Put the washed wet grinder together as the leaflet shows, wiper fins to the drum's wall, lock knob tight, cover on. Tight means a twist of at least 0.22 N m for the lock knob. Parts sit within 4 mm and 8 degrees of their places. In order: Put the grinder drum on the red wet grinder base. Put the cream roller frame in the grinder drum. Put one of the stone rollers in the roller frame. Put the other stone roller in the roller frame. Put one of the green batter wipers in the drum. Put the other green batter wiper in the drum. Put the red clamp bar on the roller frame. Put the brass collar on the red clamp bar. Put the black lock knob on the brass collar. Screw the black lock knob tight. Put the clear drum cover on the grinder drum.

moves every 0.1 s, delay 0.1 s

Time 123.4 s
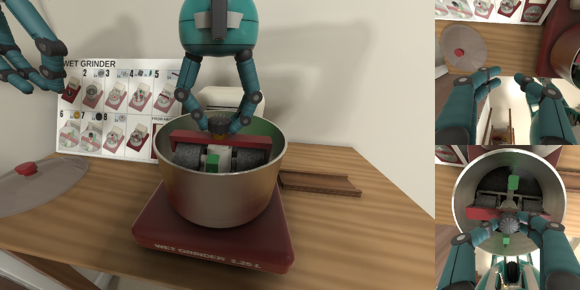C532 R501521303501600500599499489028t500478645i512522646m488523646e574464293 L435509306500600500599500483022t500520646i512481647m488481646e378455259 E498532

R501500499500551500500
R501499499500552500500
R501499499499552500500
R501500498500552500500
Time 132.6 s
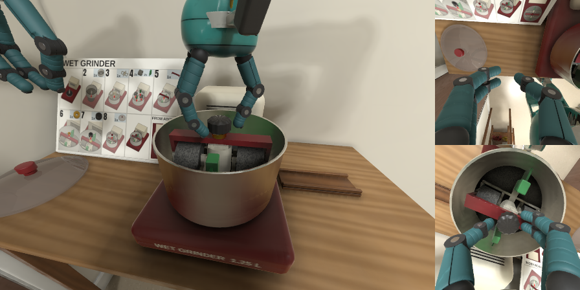C532 R502522303501600500407501463045t500468645i512530646m488531647e575463294 L435508306500600500599500483022t500520646i512481647m488481646e378455259 E498532

R499500501500448500500i500501500
R499500500500448500500
R500500500500449500500
R500500500500449500500
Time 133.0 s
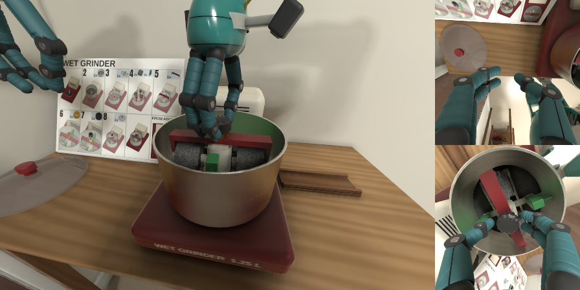C532 R501521303501600500457500409046t500468645i512531646m488531647e574463294 L435508306500600500599500483022t500520646i512481647m488481646e378455259 E498532

R499500500500448500500
R499500500501448500500
R499500500501448501500
R500500500500448500500
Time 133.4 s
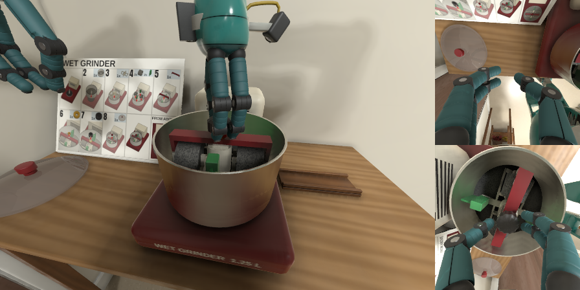C532 R501522303501600500533500406046t500468645i512531646m488531647e574464294 L435508306500600500599500483022t500520646i512481647m488481646e378455259 E498532

R500500500500449500500
R499500499500449500500
R500500499500448500500
R500499499500448500500
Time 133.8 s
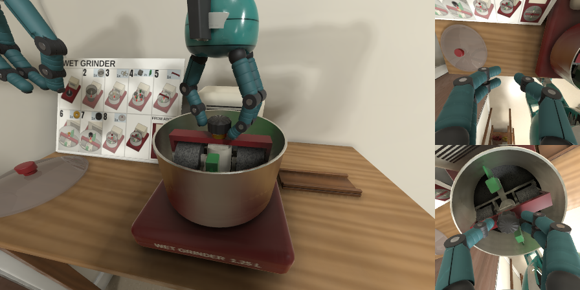C532 R501522303501600500590499456046t500468645i512531646m488531647e574464294 L435508306500600500599500483022t500520646i512481647m488481646e378455259 E498532

R500499499500449500500
R500500499500448500500
R500500500500448501500
R500500500500448501500
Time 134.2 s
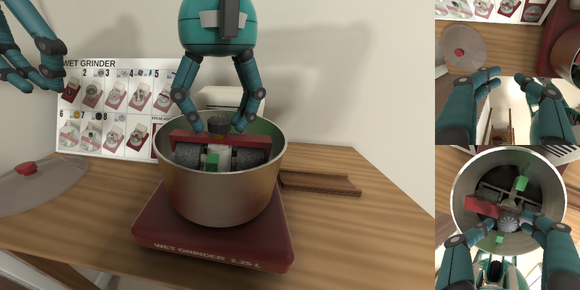C532 R501521302501600500595499532046t500468645i512531646m488531647e574465294 L435508306500600500599500483022t500520646i512481647m488481646e378455259 E498532

R500500500500448500500
R501500499501449500500
R501500499501449500500
R501500500500448500500
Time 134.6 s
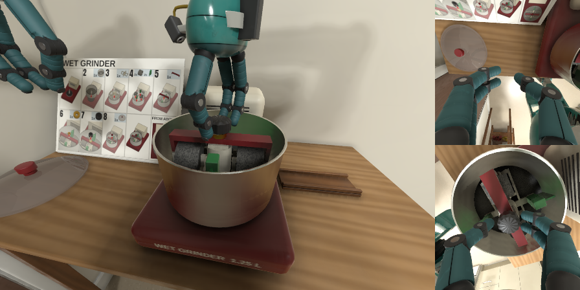C532 R501521302501600500545500590046t500468645i512531646m488531647e574465294 L435508306500600500599500483022t500520646i512481647m488481646e378455259 E498532

R501500500500448500500
R501500500500449500500
R500500500500448500500
R500501501500448500500
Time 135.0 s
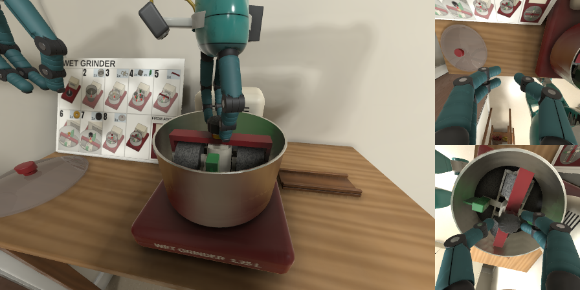C532 R501521302501600500460500591046t500468645i512531646m488531647e575465294 L435508306500600500599500483022t500520646i512481647m488481646e378455259 E498532

R501501501500449500500m500499500
R501500500500457500500t500508500i500491500m500491500
R500500500500470500500t500511500i500489500m500488500
R500500500500484500500t500511500i500489500m500488500
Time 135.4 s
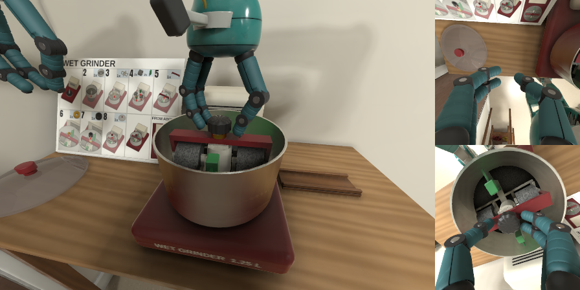C532 R502521302501600500413500550043t500470645i512529646m488529647e575465293 L435508306500600500599500483022t500520646i512481647m488481646e378455259 E498532

R500500500500494500500t500501499i500499499m500498499
Rt500514494i500490496m500489495
Rt500526487i500481492m500480491
Rt500530485i500476491m500475490
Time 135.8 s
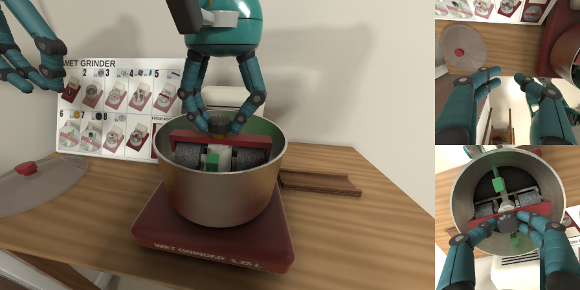C532 R502522303500600500407500536031t500476645i512524646m488524647e575465293 L435508306500600500599500483022t500520646i512481647m488481646e378455259 E498532

R500499500500514500500e500495500
R500499500500535500500t500528487
R500499500500548500500t500522492i500483495m500480494
R500499500500551499500t500524490i500481494m500478493
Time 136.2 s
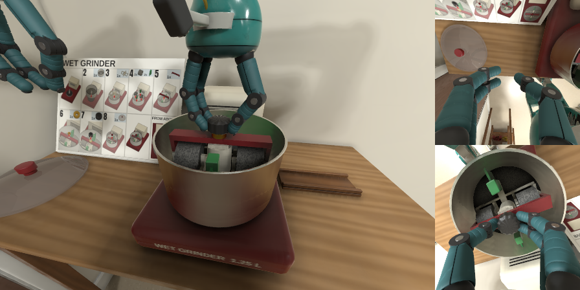C532 R501522302500600500425500566029t500477644i512522645m488523646e575465294 L435508306500600500599500483022t500520646i512481647m488481646e378455259 E498532

R500499500500552499500t500527488i500478492m500476491
R500499500500553500500t500530485i500475490m500473489
R500499500500553500500
R501499500499552500500
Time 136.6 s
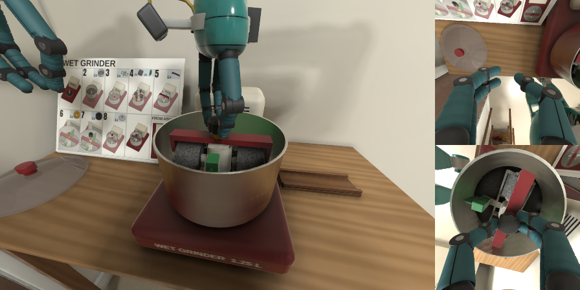C532 R501522302501600501493499600029t500478644i512522646m488523646e574465294 L435508306500600500599500483022t500520646i512481647m488481646e378455259 E498532

R501499500499552500500
R501499499500552500500
R501499499500552500500
R501499499499552500500e500496500
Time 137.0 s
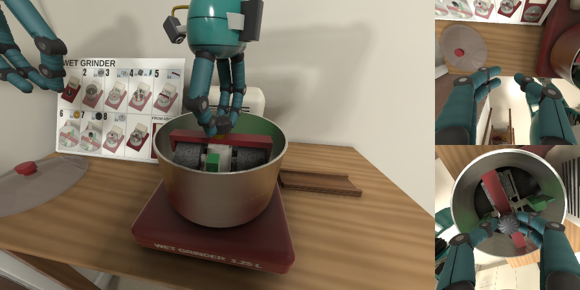C532 R501522303501600501558499582028t500477644i512522646m488523646e574465294 L435508306500600500599500483022t500520646i512481647m488481646e378455259 E498532

R501500499499553500500
R501499499499553500500
R501499499499552500500
R500500499500552500500
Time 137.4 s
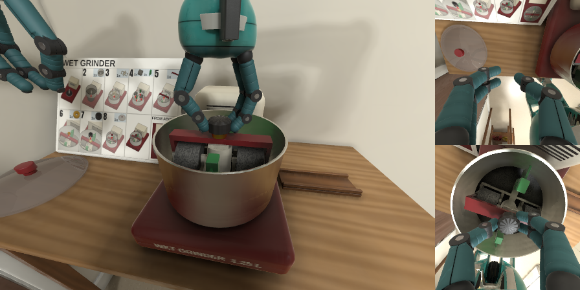C532 R501522303501600500600499506028t500477644i512522646m488523646e574464294 L435508306500600500599500483022t500520646i512481647m488481646e378455259 E498532

R500500498500552500500
R500499498500552500500
R500499498499552501500
R500499498499552501500
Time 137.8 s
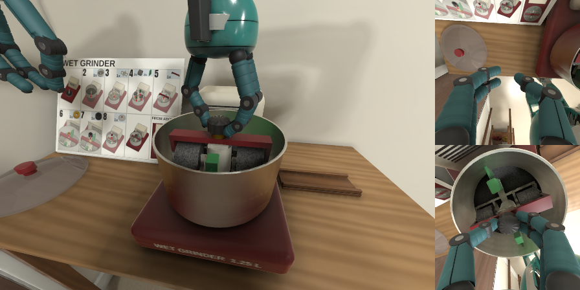C532 R501522303501600501575499434028t500477644i512522646m488523646e574464294 L435508306500600500599500483022t500520646i512481647m488481646e378455259 E498532

R500499498500552500500
R500500499500552500500e500496500
R499500499500552500500
R500499499500553500500
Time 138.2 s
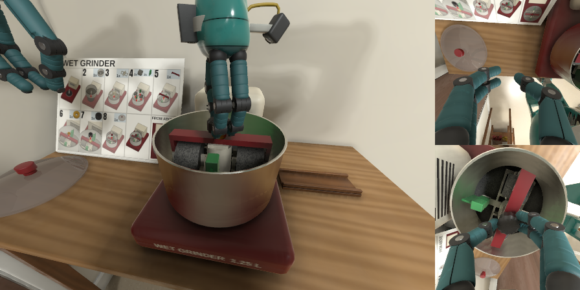C532 R501522303501600500507500400028t500477644i512522646m488523646e574463294 L435508306500600500599500483022t500520646i512481647m488481646e378455259 E498532

R500499499500548500500
R500500499500539501500
R499499499500530501500
R499499500500523500500i500478491
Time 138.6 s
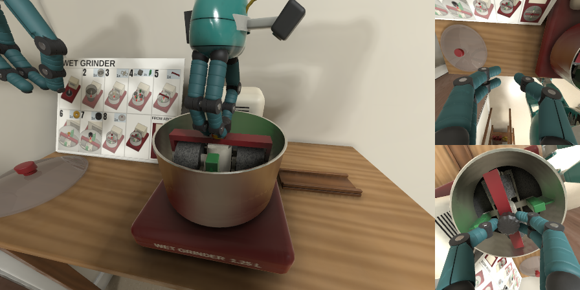C532 R502522303501600500450500413028t500477644i512521645m488523646e575464293 L435508306500600500599500483022t500520646i512481647m488481646e378455259 E498532

R498499500500515500500
hold
hold
hold
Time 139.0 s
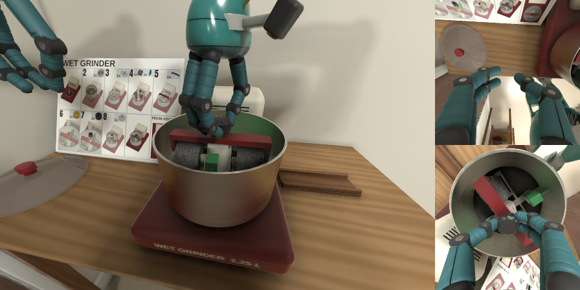C532 R502522303501600500432501426027t500477644i512520645m488523646e575464294 L435508306500600500599500483022t500520646i512481647m488481646e378455259 E498532

R498499501t500526489i500483494m500478492
R498499501500503500500t500520493i500488496m500483495
R498499501500508500500t500514496i500492498m500487497
R499500501500513500500t500511497i500495498m500489497
R499500501500514500500t500509498i500496499m500491498
